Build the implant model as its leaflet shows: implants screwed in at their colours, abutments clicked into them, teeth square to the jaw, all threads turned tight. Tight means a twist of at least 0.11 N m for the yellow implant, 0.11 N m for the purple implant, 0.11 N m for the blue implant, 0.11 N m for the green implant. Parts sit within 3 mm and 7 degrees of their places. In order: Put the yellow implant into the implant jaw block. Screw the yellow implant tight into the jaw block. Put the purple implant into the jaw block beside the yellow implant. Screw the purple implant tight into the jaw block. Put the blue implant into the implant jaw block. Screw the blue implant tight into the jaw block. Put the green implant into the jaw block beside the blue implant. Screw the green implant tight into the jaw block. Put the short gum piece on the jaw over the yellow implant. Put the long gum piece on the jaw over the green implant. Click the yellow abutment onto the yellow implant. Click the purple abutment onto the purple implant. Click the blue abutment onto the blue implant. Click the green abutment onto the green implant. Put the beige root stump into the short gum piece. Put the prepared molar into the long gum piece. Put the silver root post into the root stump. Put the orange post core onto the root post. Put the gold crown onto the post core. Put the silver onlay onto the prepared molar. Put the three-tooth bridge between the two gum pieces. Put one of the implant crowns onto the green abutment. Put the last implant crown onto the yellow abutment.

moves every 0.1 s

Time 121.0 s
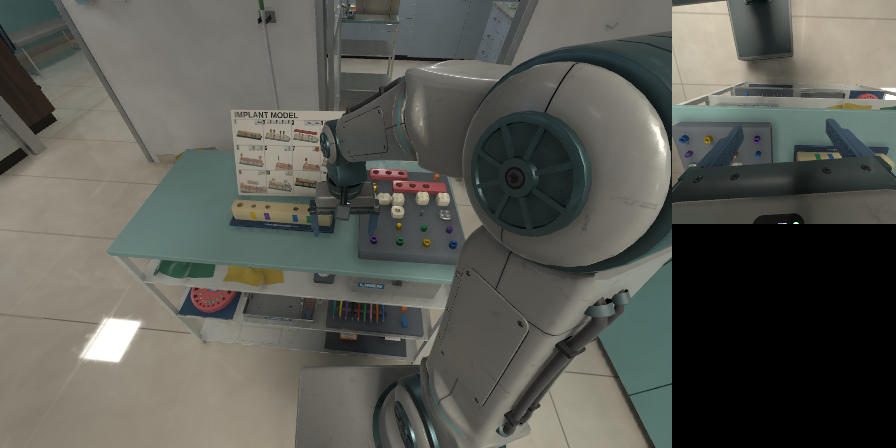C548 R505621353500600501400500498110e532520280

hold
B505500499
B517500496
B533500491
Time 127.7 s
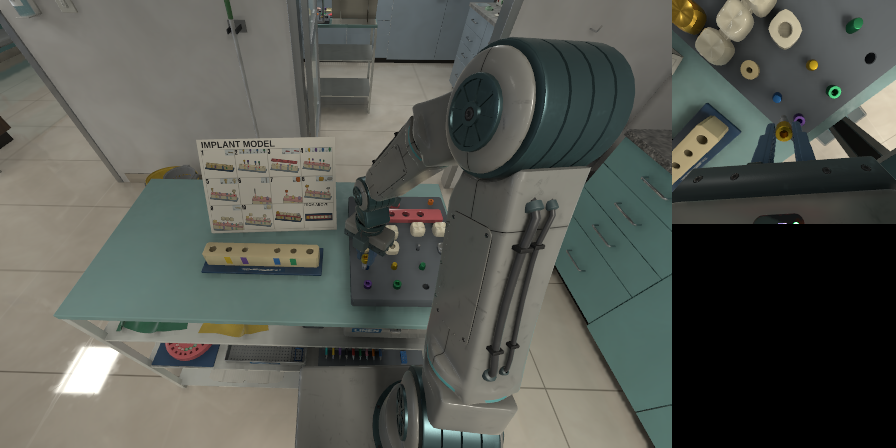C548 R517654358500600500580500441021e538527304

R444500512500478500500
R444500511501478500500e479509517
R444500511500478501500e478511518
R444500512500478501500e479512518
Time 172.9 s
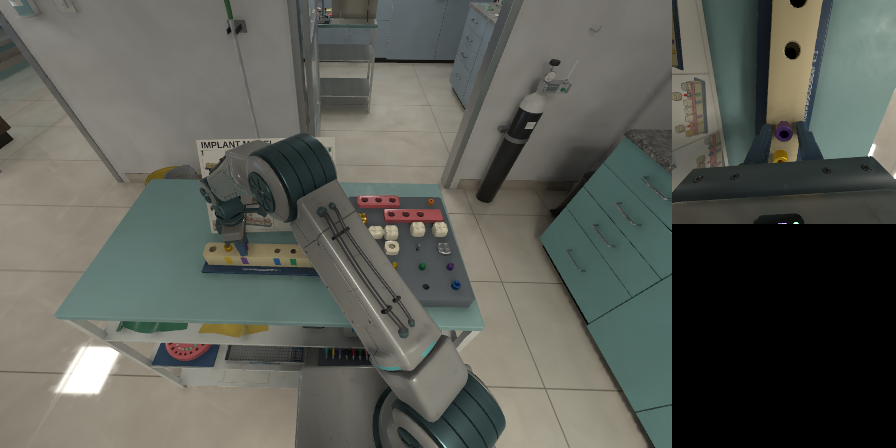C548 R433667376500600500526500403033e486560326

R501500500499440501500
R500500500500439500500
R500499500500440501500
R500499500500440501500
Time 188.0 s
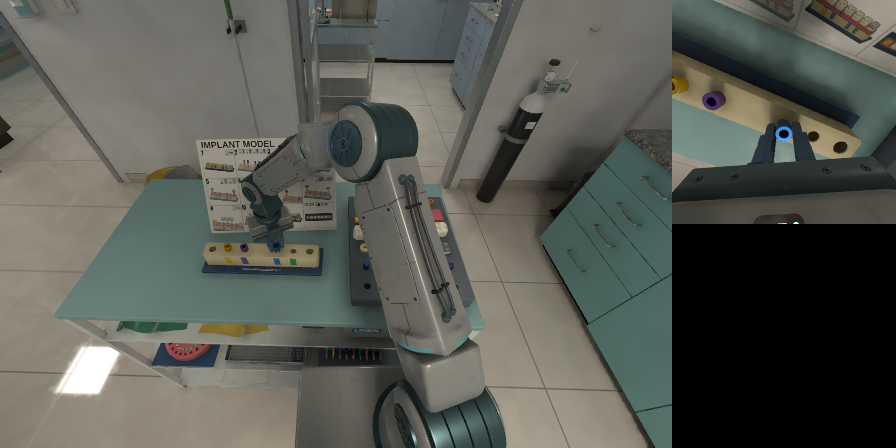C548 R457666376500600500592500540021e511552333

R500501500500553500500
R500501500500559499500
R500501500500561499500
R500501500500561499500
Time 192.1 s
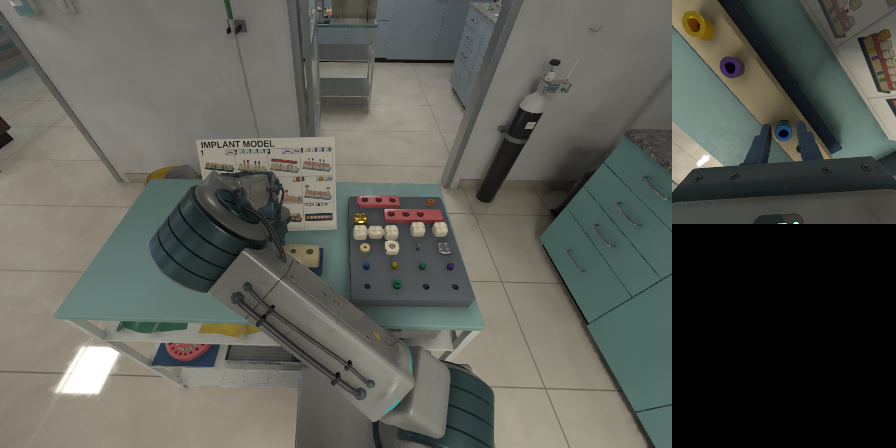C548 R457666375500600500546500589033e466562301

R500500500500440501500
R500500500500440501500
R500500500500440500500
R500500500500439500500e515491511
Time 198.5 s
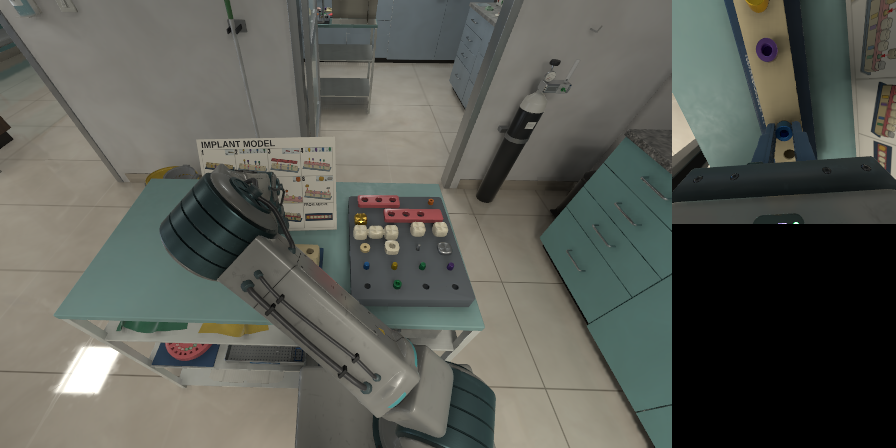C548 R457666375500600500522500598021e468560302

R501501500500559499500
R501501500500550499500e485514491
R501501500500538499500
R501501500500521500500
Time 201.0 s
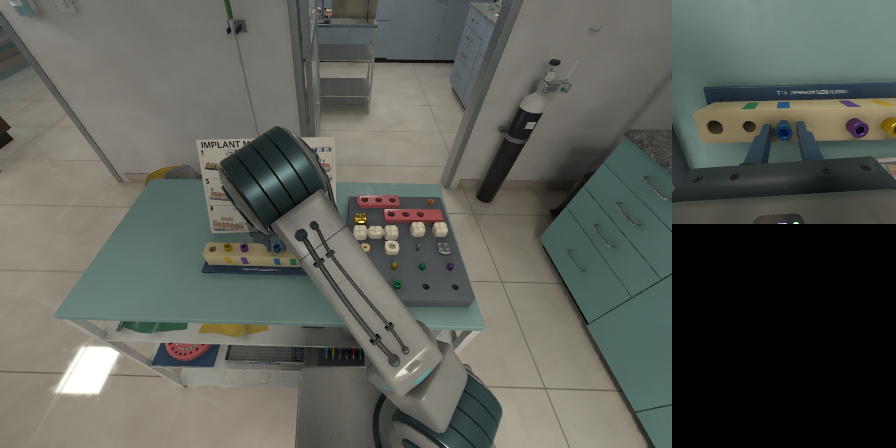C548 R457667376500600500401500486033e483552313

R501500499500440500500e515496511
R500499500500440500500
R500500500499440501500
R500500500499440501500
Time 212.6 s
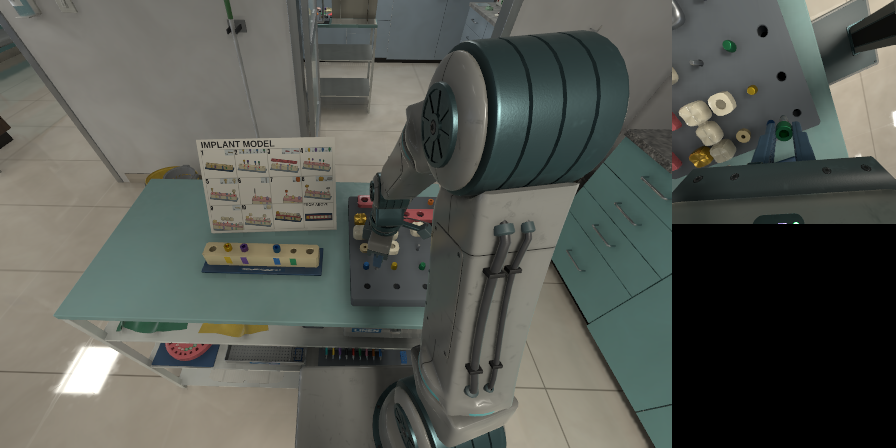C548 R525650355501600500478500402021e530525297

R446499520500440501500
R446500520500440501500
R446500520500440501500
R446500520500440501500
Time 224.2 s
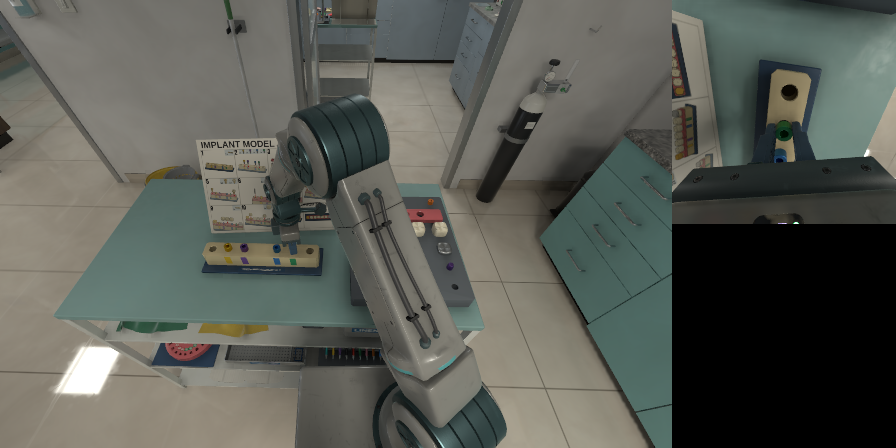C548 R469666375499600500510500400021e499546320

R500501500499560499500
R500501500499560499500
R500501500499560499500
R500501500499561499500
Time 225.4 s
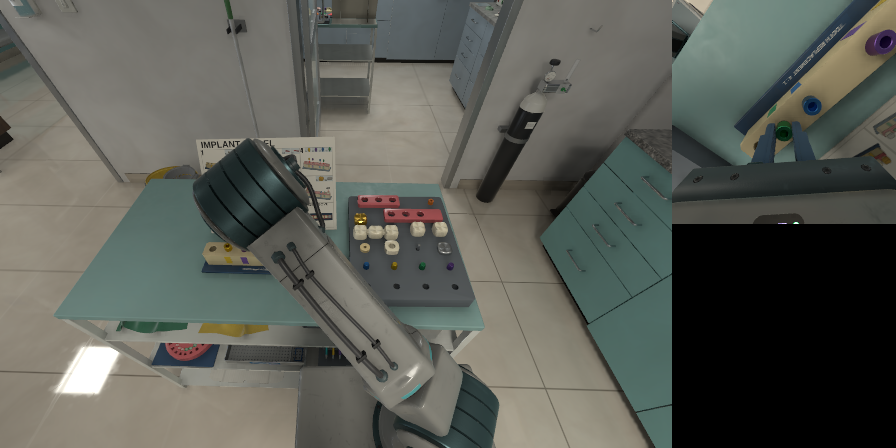C548 R469666375499600500425499566021e477553307

R500501501500561499500
R501501501500560499500e479515488
R501501501500560499500
R501501500500560499500
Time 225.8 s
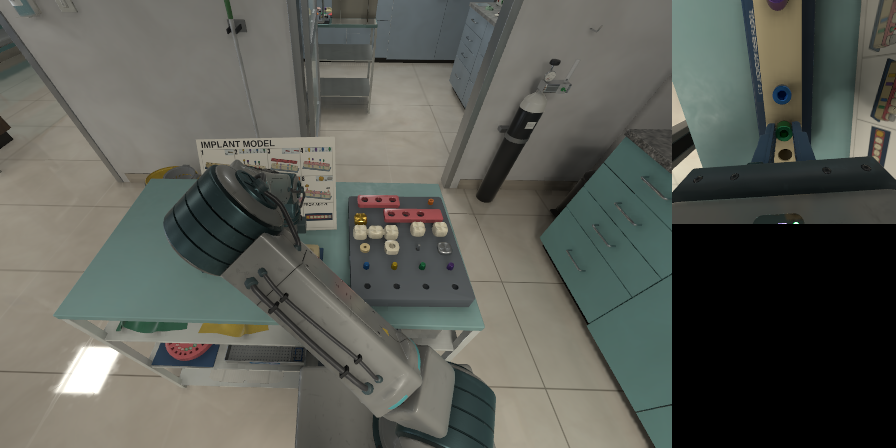C548 R469666375499600501498499600021e470558302

R501501500500561499500
R501501500500559499500e481518490
R501501500500550499500
R501501500499537499500
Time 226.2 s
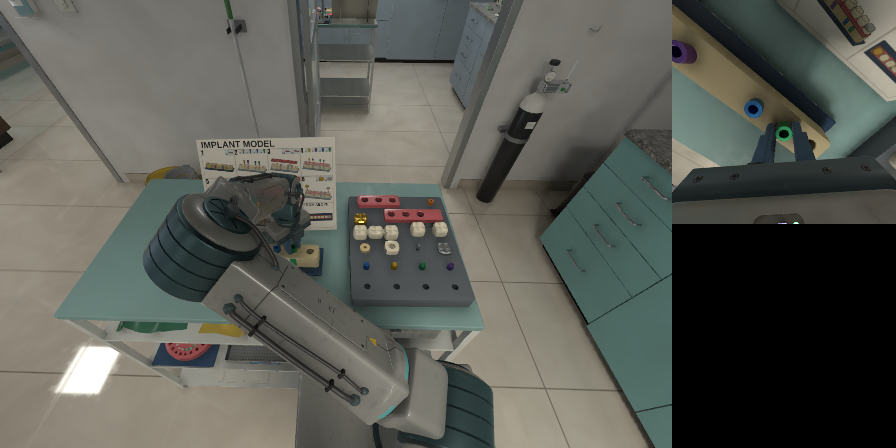C548 R469667375500600501577500564021e463564298

R501501500499521499500
R501501500500508499512
hold
R500500500500500500500
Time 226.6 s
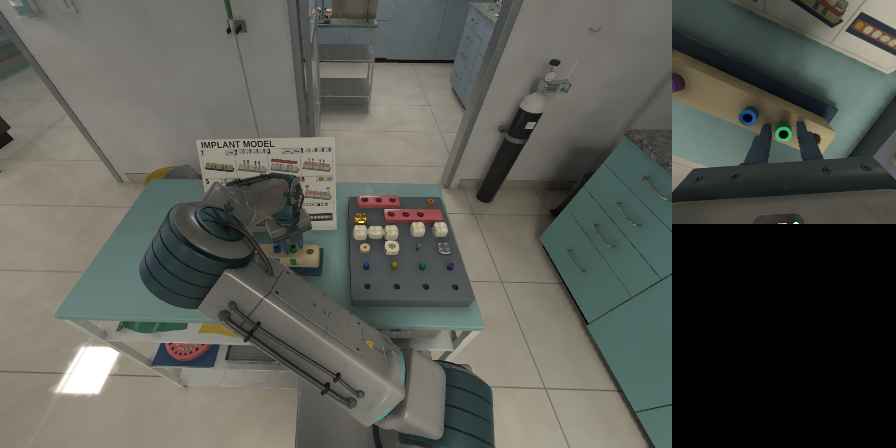C548 R469667375500600501587499549033e462566298

hold
hold
hold
R500500500500487500500
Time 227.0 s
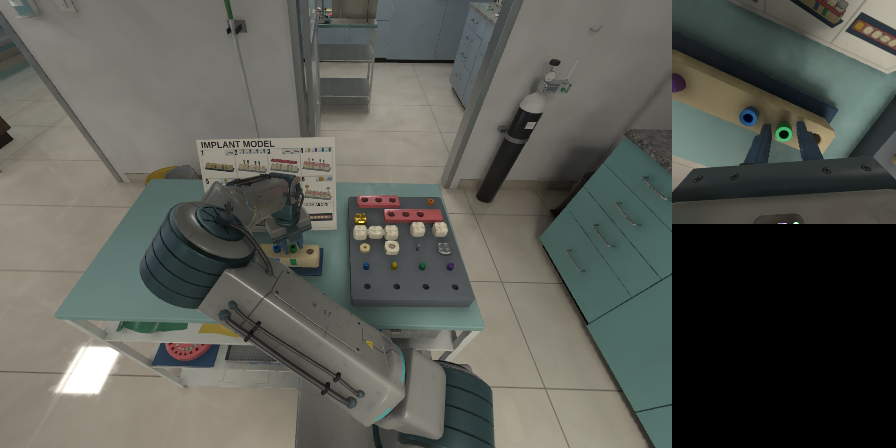C548 R469667375500600501587499549033e462566298

R501500500500473500500
R501500500500457500500e510490506
R501500500500447500500
R499500499500441500500
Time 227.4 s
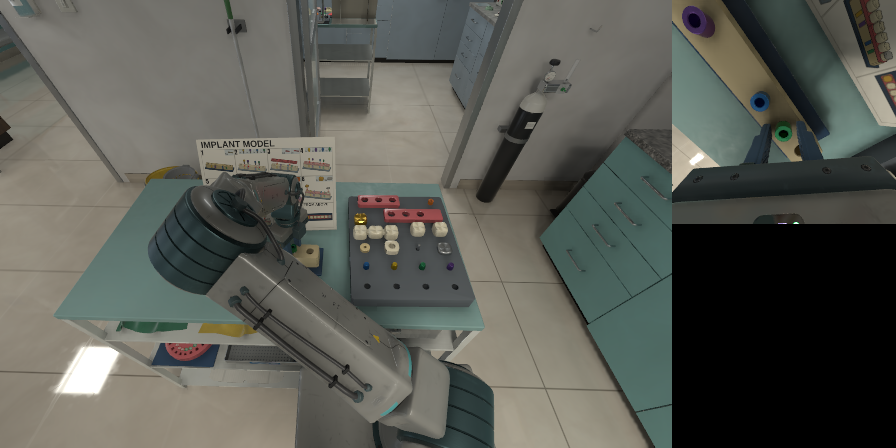C548 R469667375500600501543499591033e465562300

R500499500500440501500
R501499500500440501500
R501500500500440500500e517488511
R500500500500440500500
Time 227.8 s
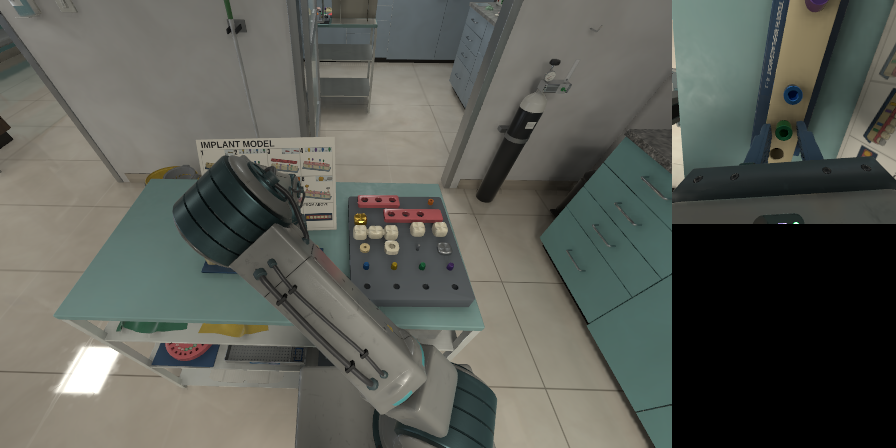C548 R469667375499600501472499596033e473555304

R499500500500440500500
R500499500500439501500
R501500500499439501500e518491512
R500500500499440501500
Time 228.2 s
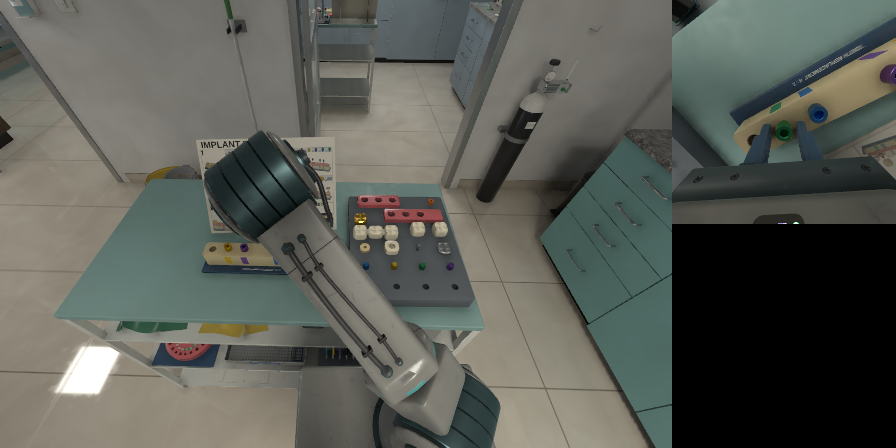C548 R469667375499600500406499534033e480551309

R500500500500440500500
R500499500500440500500
R501499499500440501500
R500500500500440501500
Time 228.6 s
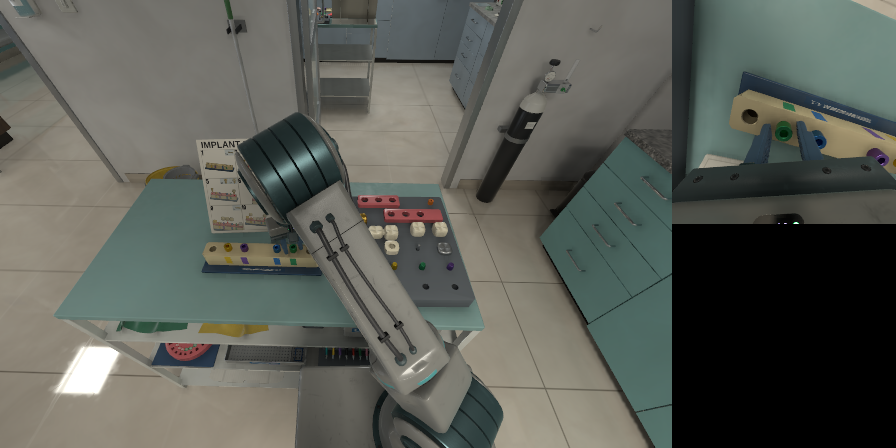C548 R469667375500600499407499463033e488549314

R501500500500440501500e516496510
R501500500500440500500
R500500500500440500500
R500499500500439501500
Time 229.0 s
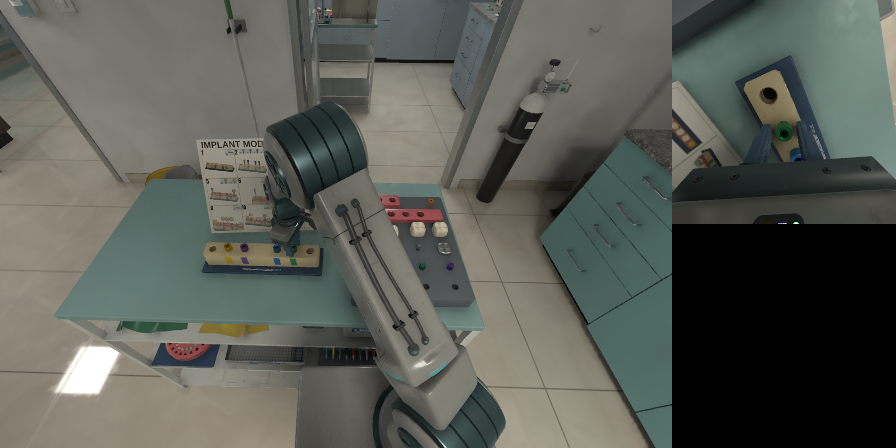C548 R469667375500600499465500406033e494547318

R500499500500439501500
R500500500500440501500
R500500500500440500500
R501500500500440500500e515500510
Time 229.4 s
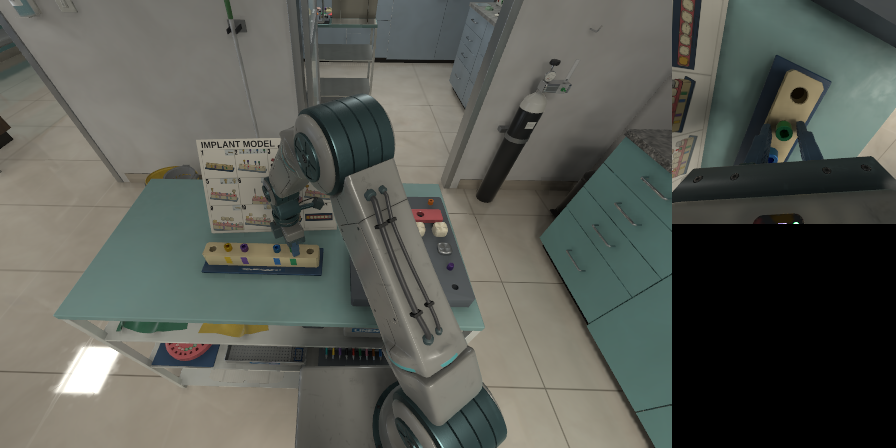C548 R469667375501600500555499417033e502546323

R501500500500440501500
R500500500500440501500
R500500500500440501500
R500500500500440500500e516503510
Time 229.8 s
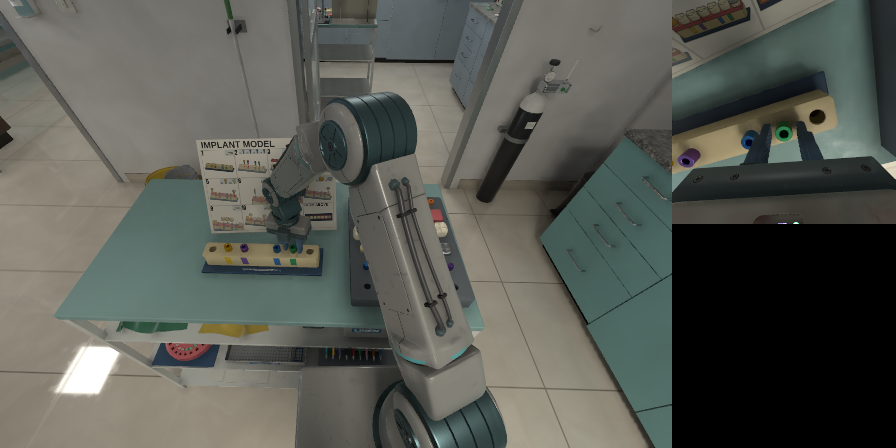C548 R469667375501600500597499475033e509547327

R500500500500442500500
R500500500500450501500
R501500500499462501500
R501500500499479500500
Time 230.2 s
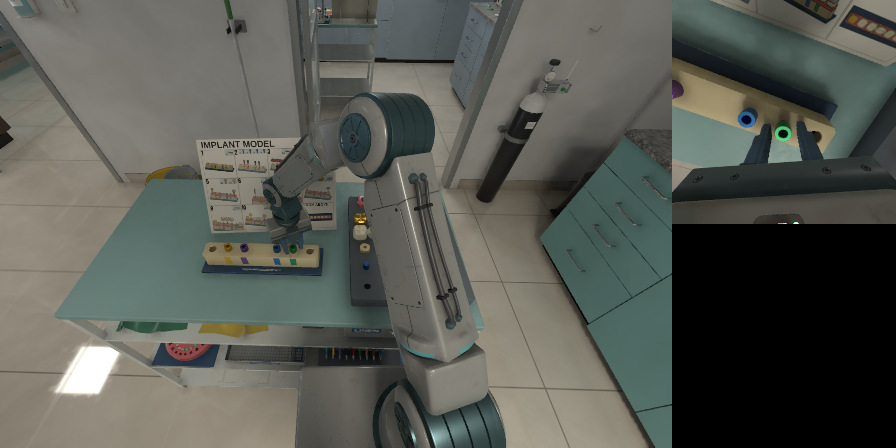C548 R469667375500600500589499546033e515548331

R500500500500492500500
hold
R500499500500500500467
R500500500500501500500
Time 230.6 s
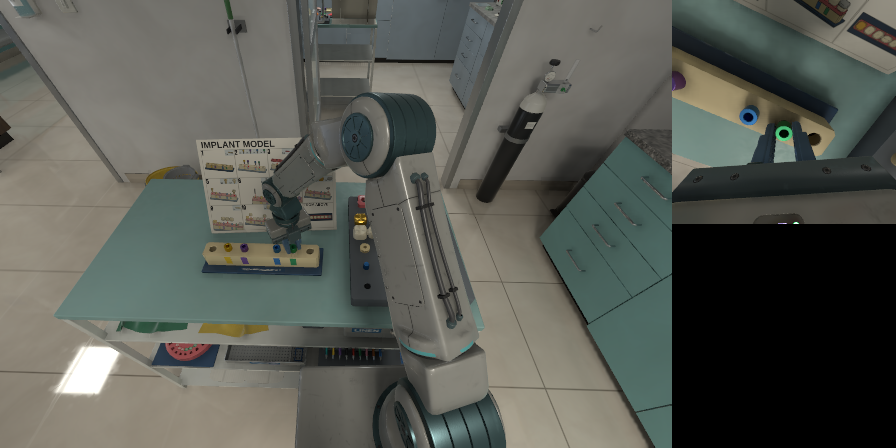C548 R469667375501600501587499549021e516548331

hold
hold
R501500501500502500500
R501500501500512500500
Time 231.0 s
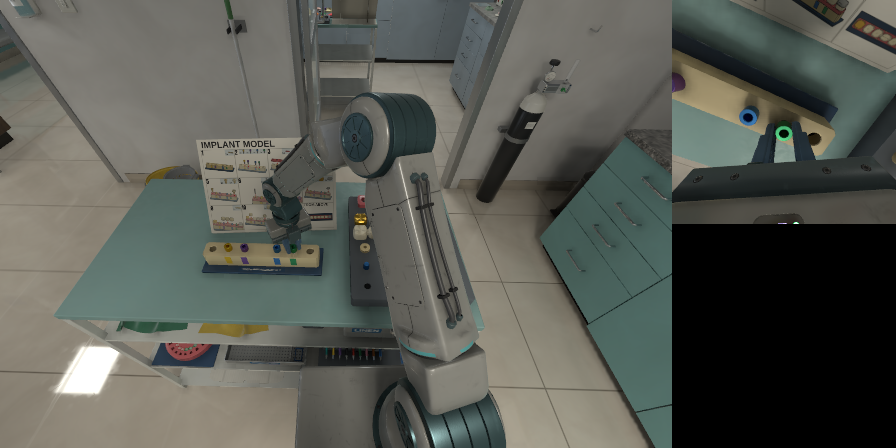C548 R469667375500600501588499547021e516548331

R501500500500526500500e489497493
R500500500500542499500
R500500500500554499500
R500500500500559499500
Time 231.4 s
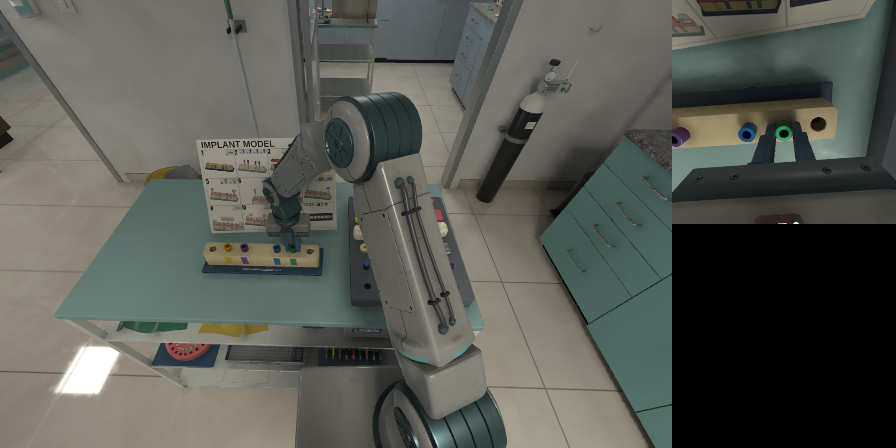C548 R469667375500600500600500499021e511547328

R501500500500560499500
R501501500500560499500
R501501500500561499500
R501501500500561498500e479501488
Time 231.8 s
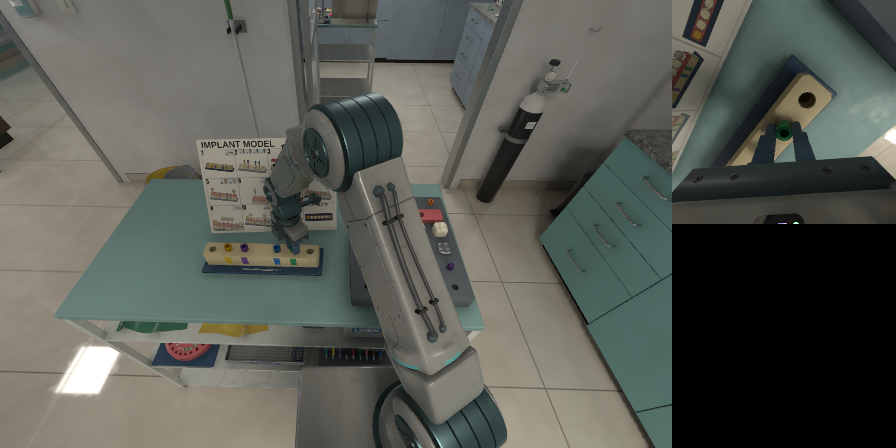C548 R469667375500600500558500418021e505546324

R501501500499560498500
R500501500499560499500
R500501500499560499500
R500501500499560499500e479503488
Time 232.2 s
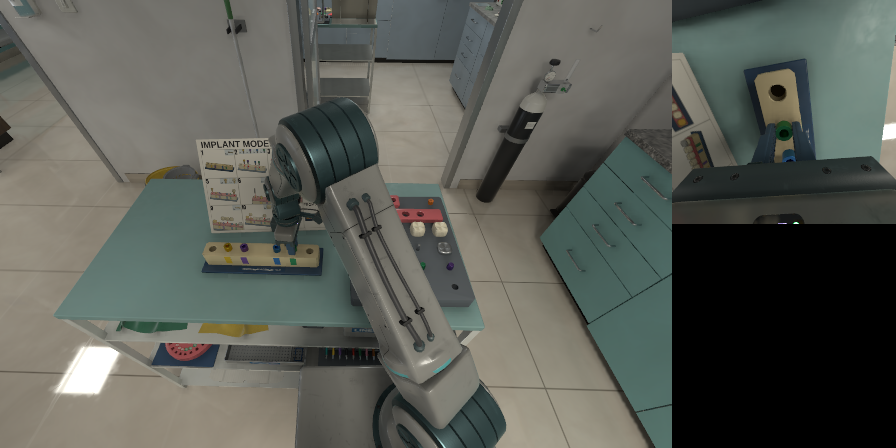C548 R469667375500600500479500402021e497547320

R500501500499560499500
R500501500499560499500
R500501500499560499500
R500501500500560499500
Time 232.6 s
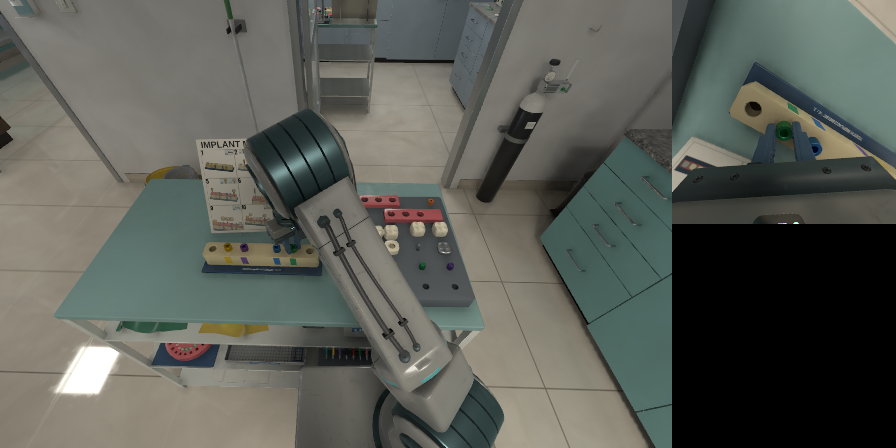C548 R469667375500600499419499441021e490548315

R500501500500561499500
R500501500500561499500e479507488
R500501500500560500500
R500501500500560499500
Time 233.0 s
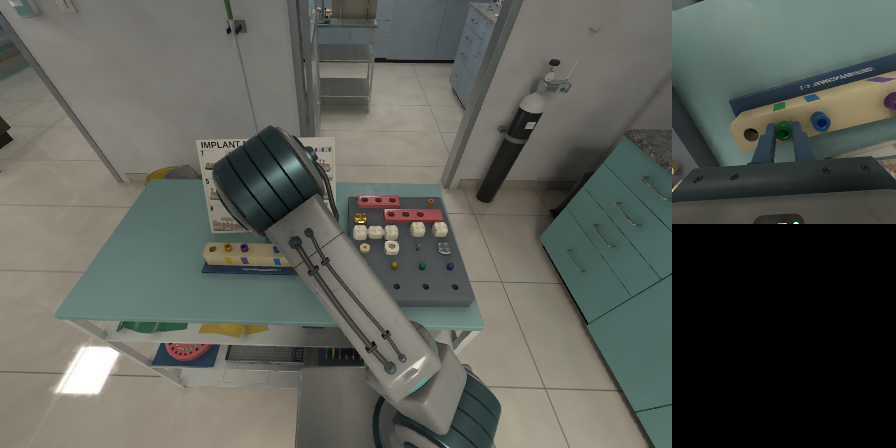C548 R469667375499600500405499530021e482551311

R500501500500560499500e479511488
R500501500500560499500
R500501500500560499500
R500501500500561499500
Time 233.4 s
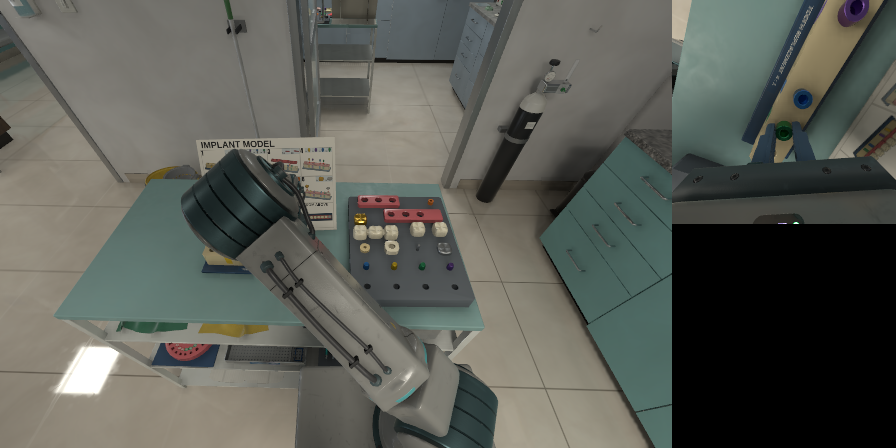C548 R469667375499600500458499591021e475555306

R500501500500561499500e479515488
R500501500500560499500
R500501501500560499500
R500501501500560499500e481518489
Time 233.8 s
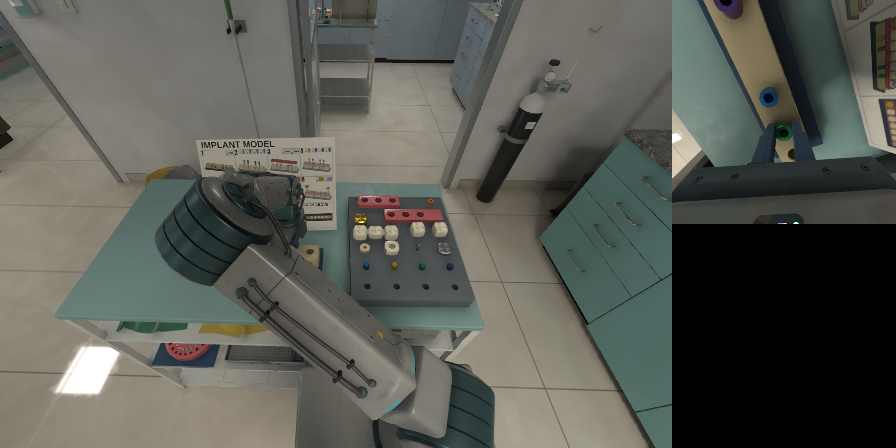C548 R469668375500600501539500592021e467560301

R500501501500559499500
R500501500500550499500
R500501500500538500500
R500501500500521500500
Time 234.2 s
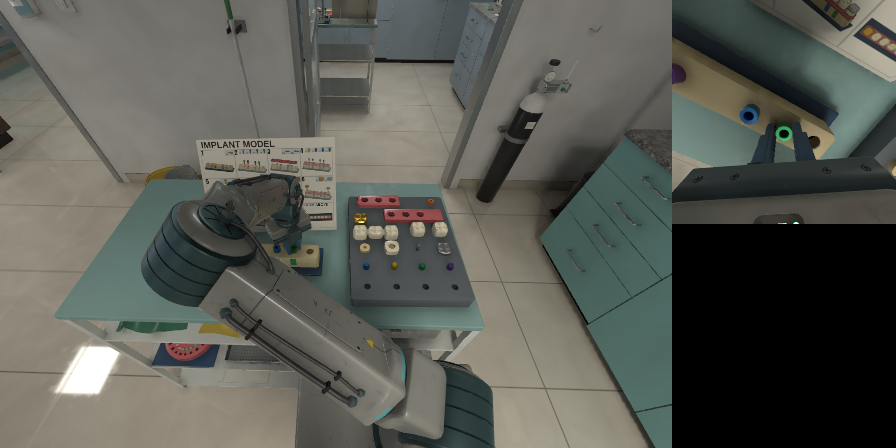C548 R469668375500600501586500551021e462566298

R500501500500509500500
hold
hold
R501501500500500500513
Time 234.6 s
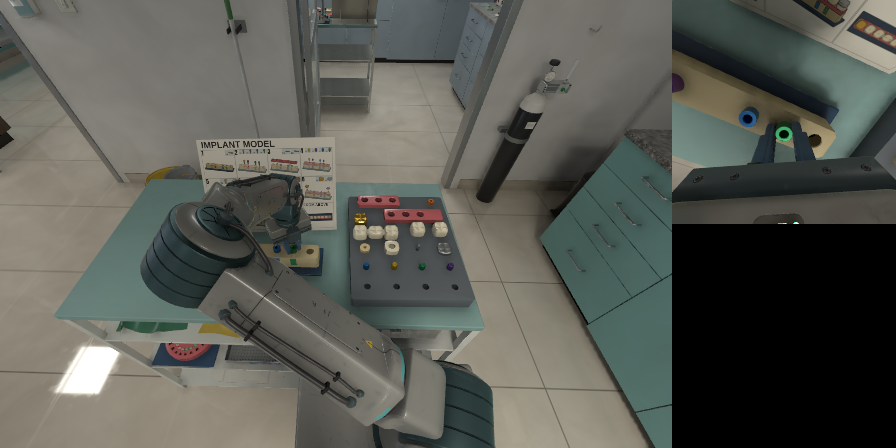C548 R469668375500600501587499549021e461566298

hold
hold
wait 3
R504487502500497500500
R510477504500494500500e507489498
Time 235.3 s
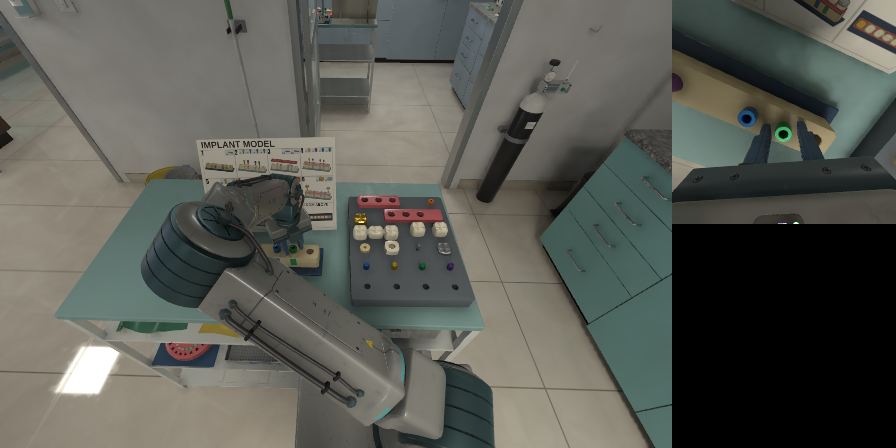C548 R469667375500600501587499550034e462566298

R527477512500487500500
R544487519500482500500
R554495526500480500500
R556498527500481500500
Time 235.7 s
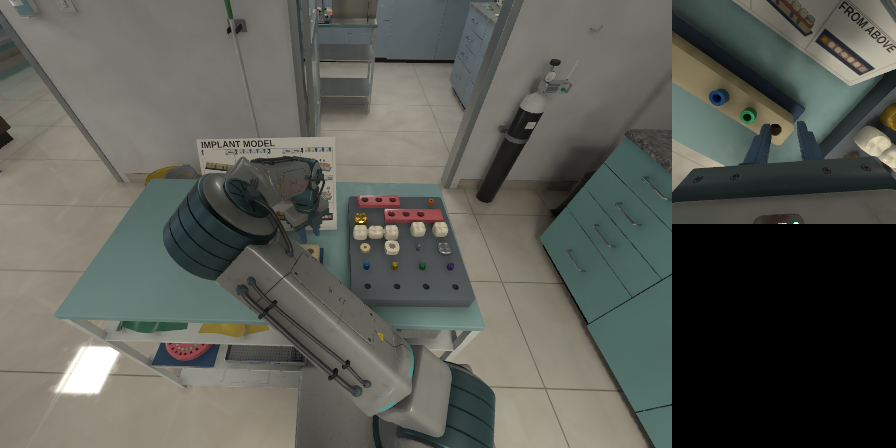C548 R484660382500600501574499567034e469560305

R555499527500481500500
R554500527500481500530e527501536
R554500529500481500500e527504536
R553500531500481500500
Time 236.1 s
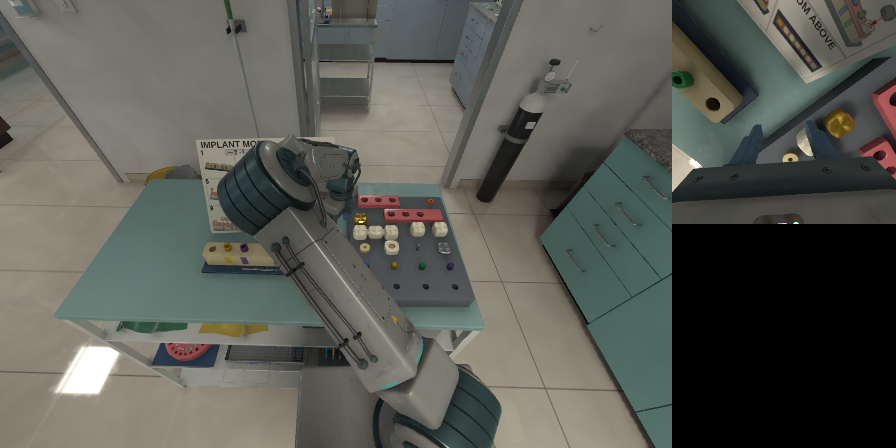C548 R506660393500600500554499584064e480560319

R550500535500482500500
R547500540500482500500
R541500545500482500500
R536501549500482501500
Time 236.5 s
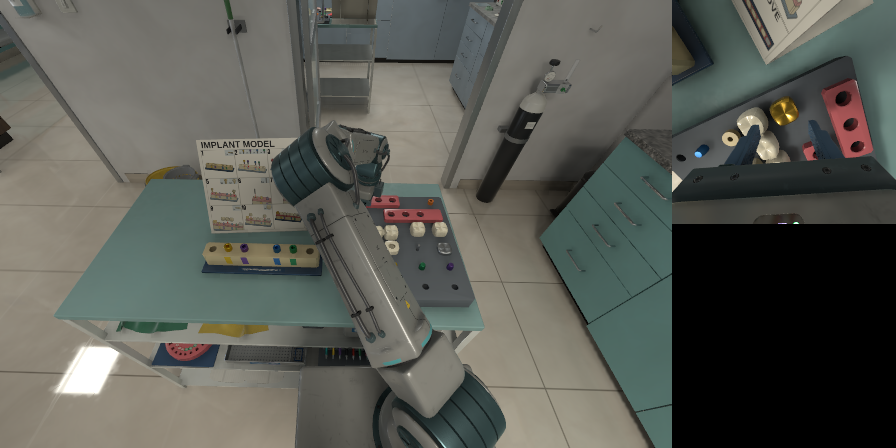C548 R524660409501600500531500595064e494565335

R532503551500481501500
R528507549501481500500e534534534
R520514537501484500500
R511519524501488500500
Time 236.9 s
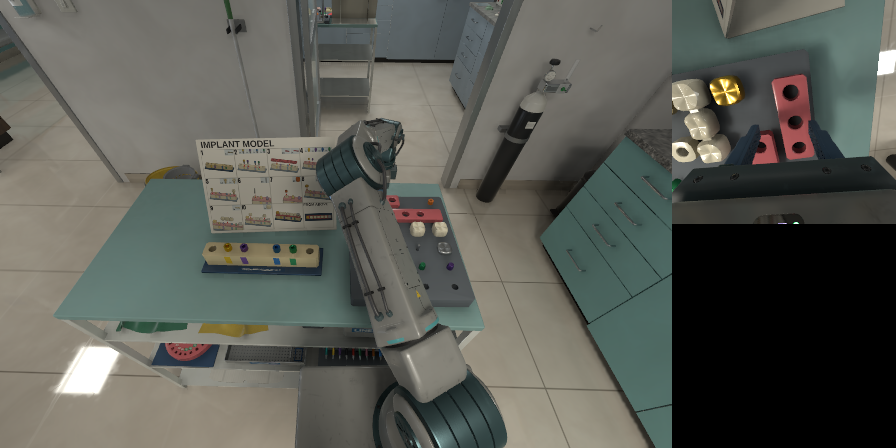C548 R535662426501600500509500600064e507577348

R505514511
hold
hold
hold
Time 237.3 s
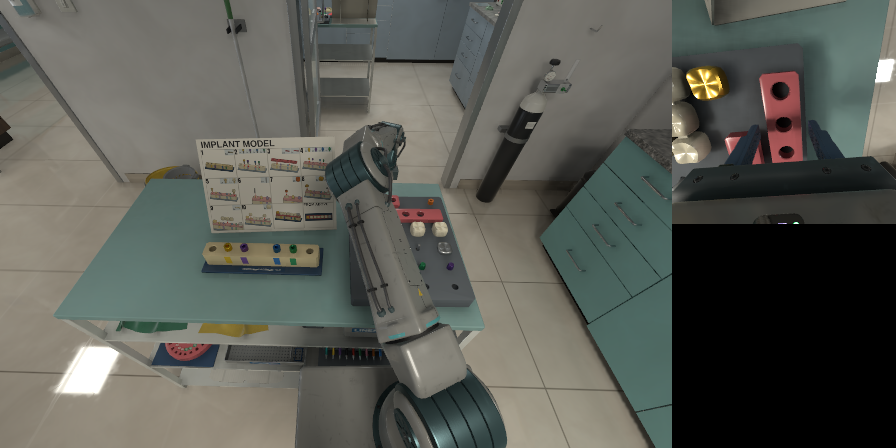C548 R537666430500600500501500600064e510580351

hold
R500505500500499500500
R499511500
R500514500
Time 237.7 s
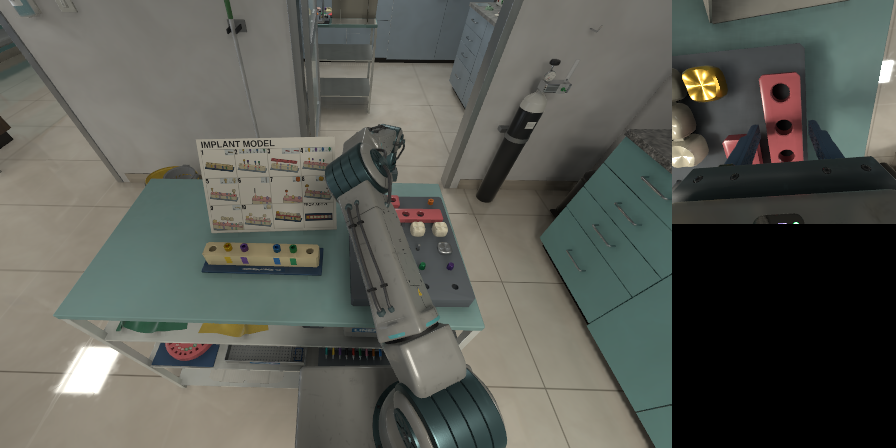C548 R537668430500600500500500600064e510581351

R500513500
R500508499
R500504500
R500501500
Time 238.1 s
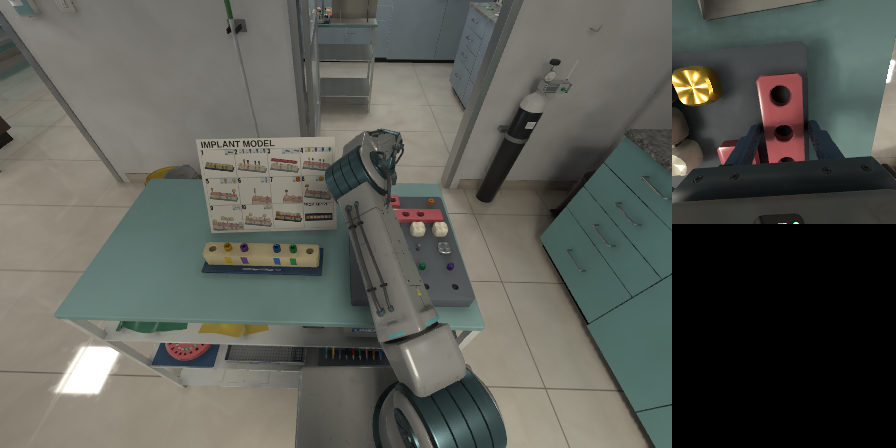C548 R537672430500600500500500600064e510583351

R500500500500500500460
R500500500500500500460
R500500500500500500460
R500500500500500500490
R500500500500500500490
R500500500500500500490
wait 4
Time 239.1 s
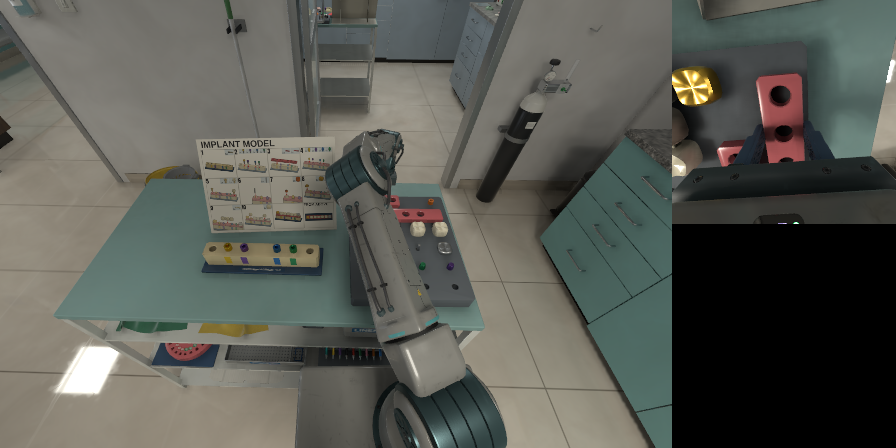C548 R537672430500600500500500600049e510583352

R500486500500497500500
R498473497500491500500
R489464484500478501500
R478469468500466501500
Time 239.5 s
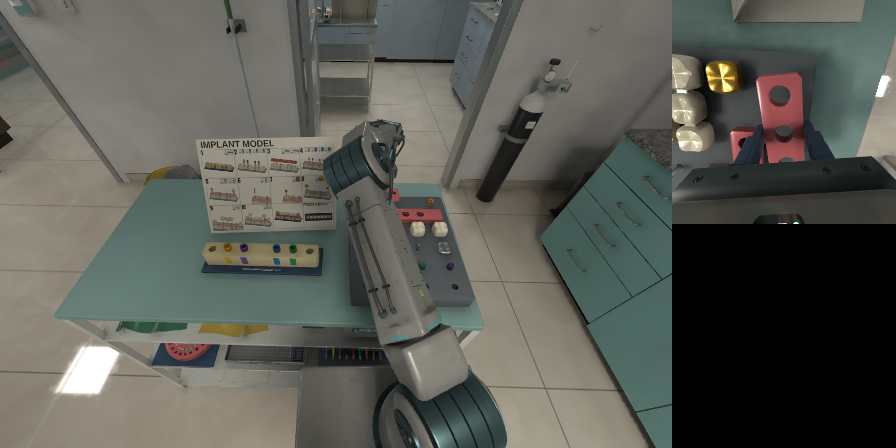C548 R534662426500600500481500598049e509576348

R469479457500462500500e476455466
R466491452500464499500
R464498450499466499500
R463499451499467500500
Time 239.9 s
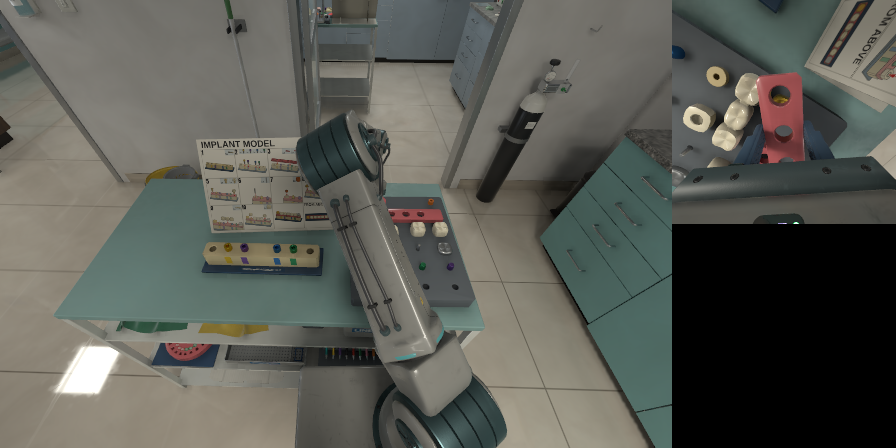C548 R521658407500600500436500577049e501559334

R460499454499466500500
R457500458499465500500
R452500463499463500500
R448499468500463500500e488486475
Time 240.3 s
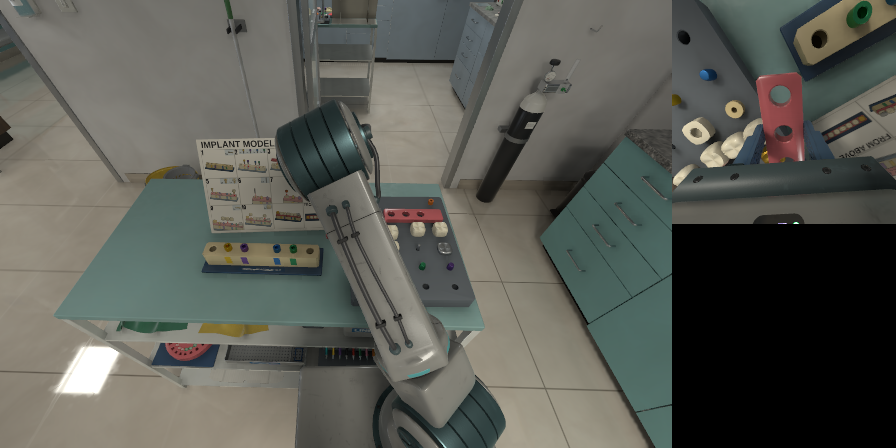C548 R506659393500600500410500543049e497549322

R445499475500462500500e487491479
R443500480499462500500e487497485
R442500486499463501500e487501490
R441500489500463501500
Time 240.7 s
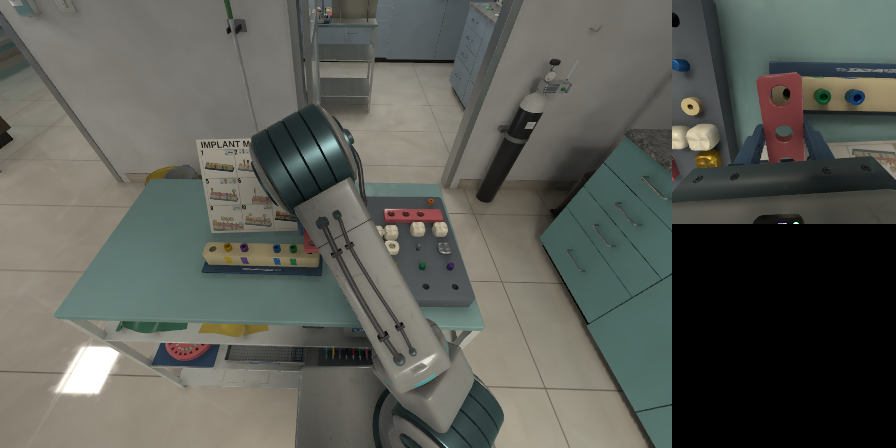C548 R483659384501600500400501492049e491547315

R440499490500463501500
R440500491500464501500
R440500492500465501500
R440500493500465500500
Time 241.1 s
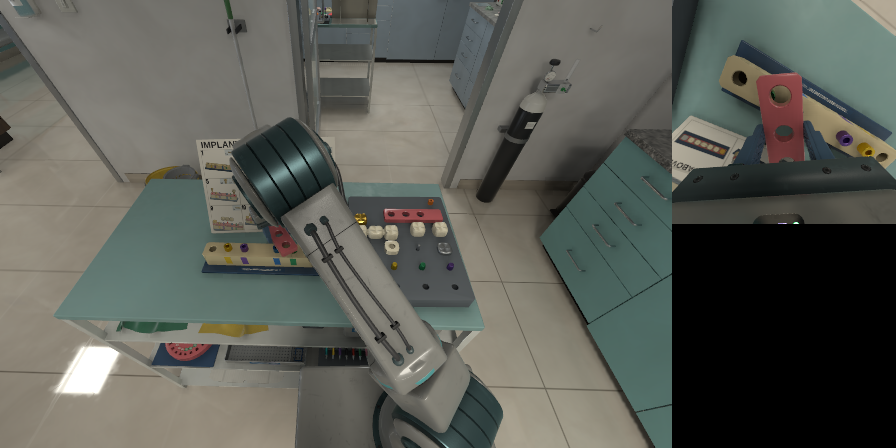C548 R456659380500600500420500440049e486550314

R440499493500464500500
R440500494500464501500
R441501495500462501500e480523504
R444503495500460501500
